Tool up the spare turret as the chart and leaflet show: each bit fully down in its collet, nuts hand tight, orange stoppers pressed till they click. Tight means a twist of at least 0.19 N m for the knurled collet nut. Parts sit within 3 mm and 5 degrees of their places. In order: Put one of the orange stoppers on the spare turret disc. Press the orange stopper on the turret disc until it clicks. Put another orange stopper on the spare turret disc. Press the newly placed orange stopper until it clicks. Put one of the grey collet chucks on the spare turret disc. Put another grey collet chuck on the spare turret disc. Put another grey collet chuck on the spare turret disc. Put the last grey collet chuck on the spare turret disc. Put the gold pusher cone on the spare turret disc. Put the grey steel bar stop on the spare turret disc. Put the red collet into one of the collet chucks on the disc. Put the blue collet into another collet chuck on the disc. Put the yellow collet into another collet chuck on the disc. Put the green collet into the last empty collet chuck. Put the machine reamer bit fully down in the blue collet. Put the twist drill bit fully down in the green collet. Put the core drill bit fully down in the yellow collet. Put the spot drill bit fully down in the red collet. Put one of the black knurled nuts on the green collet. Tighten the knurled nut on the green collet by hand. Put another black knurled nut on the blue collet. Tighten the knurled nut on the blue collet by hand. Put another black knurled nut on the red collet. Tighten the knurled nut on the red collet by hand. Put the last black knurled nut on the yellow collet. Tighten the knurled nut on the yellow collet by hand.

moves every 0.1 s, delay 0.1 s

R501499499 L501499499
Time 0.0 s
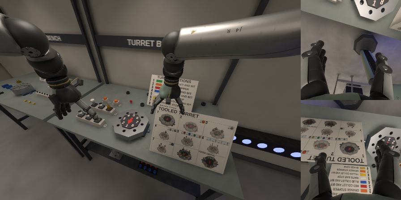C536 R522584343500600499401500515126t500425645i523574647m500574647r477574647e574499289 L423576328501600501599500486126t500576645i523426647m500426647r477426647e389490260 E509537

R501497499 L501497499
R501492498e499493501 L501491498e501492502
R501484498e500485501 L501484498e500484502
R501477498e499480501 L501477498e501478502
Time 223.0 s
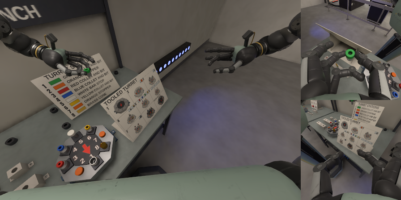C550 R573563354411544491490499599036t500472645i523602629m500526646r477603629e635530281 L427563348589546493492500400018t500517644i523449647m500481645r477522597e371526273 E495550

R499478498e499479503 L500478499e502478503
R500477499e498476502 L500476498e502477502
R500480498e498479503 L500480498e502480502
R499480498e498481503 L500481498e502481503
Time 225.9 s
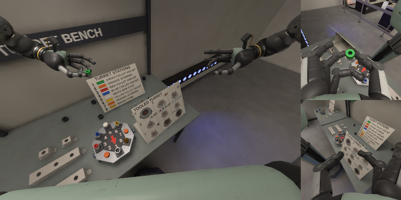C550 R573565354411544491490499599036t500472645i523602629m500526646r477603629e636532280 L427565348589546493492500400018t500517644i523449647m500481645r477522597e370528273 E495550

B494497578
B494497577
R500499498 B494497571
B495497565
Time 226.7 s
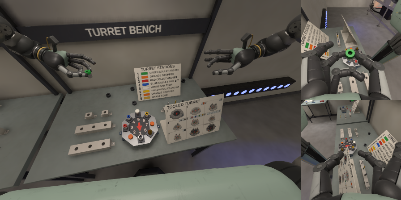C550 R573565354411544491490499599036t500472645i523602629m500526646r477603629e635532282 L427565348589546493492500400018t500517644i523449647m500481645r477522597e370528271 E495550

B499500520
hold
hold
hold
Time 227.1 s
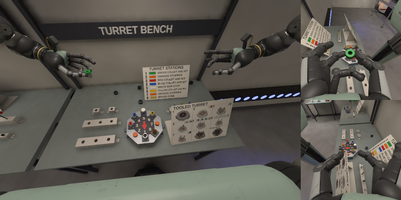C550 R573565354411544491490499599036t500472645i523602629m500526646r477603629e636532281 L427565348589546493492500400018t500517644i523449647m500481645r477522597e371528273 E495550

hold
hold
hold
hold
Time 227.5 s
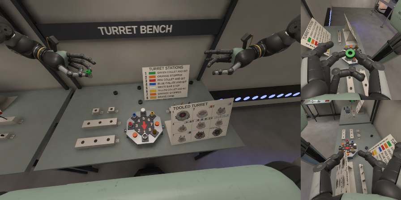C550 R573565354411544491490499599036t500472645i523602629m500526646r477603629e635532280 L427565348589546493492500400018t500517644i523449647m500481645r477522597e370528273 E495550

hold
hold
L506506495
L513514490
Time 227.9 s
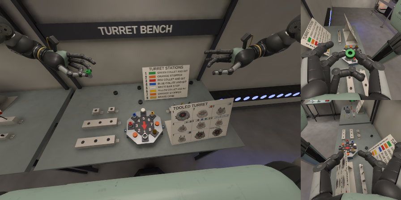C550 R573565354411544491490499599036t500472645i523602629m500526646r477603629e635532280 L428566348589546493492500400018t500517644i523449647m500481645r477522597e370529272 E495550

L520524485
L524529483500501500500
L528533481
L530534480
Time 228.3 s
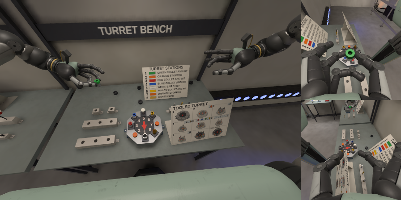C550 R573565354411544491490499599036t500472645i523602629m500526646r477603629e636532281 L436576343588546491490500400018t500517644i523449647m500481645r477522597e366539269 E495550

L531536479500500499500
L531536479501501499500e495518494
L531537479e497514497
L530536479
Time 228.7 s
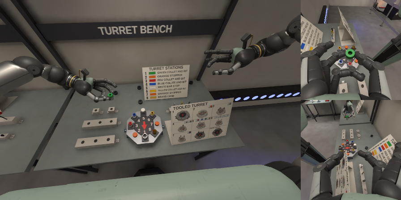C550 R573565354411544491490499599036t500472645i523602629m500526646r477603629e636532281 L450592335588546491489500401018t500517644i523449647m500481645r477522597e363548265 E495550

L530536479500500500500
L531536479500501500500
L531537480
L530536480
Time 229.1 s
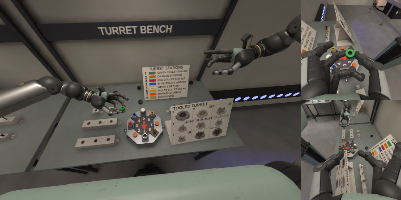C550 R573565354411544491490499599036t500472645i523602629m500526646r477603629e635532281 L465610326588546489488500401018t500517644i523449647m500481645r477522597e363557266 E495550

L530536479500501500500
L529535480
L530536480e511518515
L529537480500501499500
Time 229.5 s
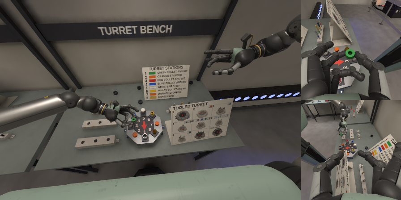C550 R573565354411544491490499599036t500472645i523602629m500526646r477603629e635532281 L477625319588546488487500401018t500517644i523449647m500481645r477522597e366563269 E495550

L527537482
L525539483
L517535488
L510529491
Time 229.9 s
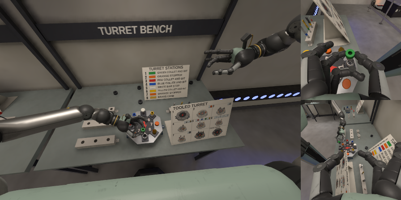C550 R573565354411544491490499599036t500472645i523602629m500526646r477603629e635532281 L489641312588545487486499401018t500517644i523449647m500481645r477522597e371573274 E495550

L504517495501500500500
L500505498
hold
hold
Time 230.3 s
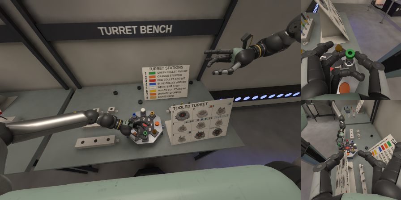C550 R573565354411544491490499599036t500472645i523602629m500526646r477603629e635532281 L491648310588545487486500401018t500517644i523449647m500481645r477522597e374578276 E495550

hold
hold
L498499499
hold
L498499499
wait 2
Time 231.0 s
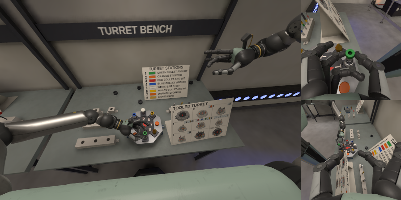C550 R573565354411544491490499599036t500472645i523602629m500526646r477603629e635532281 L490648310588545487486500401018t500517644i523449647m500481645r477522597e374578276 E495550

hold
L499500499
L499502499500500501500
L499503499501500501500
L499503499
L499503499
